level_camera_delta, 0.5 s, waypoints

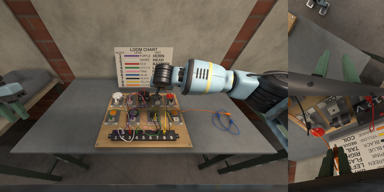R 103 358 436, 16 77 62, -97 1 24, 11. L -473 310 202, 9 96 -27, -95 1 -30, 28. Base. Head 0 45. Camera 543, 0 70 71, 100 0 0

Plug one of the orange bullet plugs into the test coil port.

R489589501498502501489 L500500500 B500500500
